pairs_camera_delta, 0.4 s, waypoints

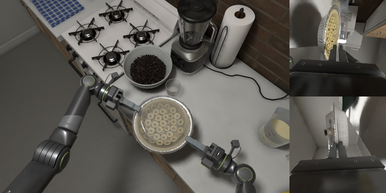R 162 160 795, -80 -50 33, 8 46 89, 7. L -28 49 827, 89 45 -6, 11 -36 -93, 7. Camera 1836, -7 -45 -89

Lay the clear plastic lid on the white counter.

R: position x=-1 y=-1 z=-1 rotation rx=+0.5 ry=-0.6 rz=+0.3 grip=-7 | L: position x=-22 y=-14 z=-3 rotation rx=-1.2 ry=+1.9 rz=-0.5 grip=-6
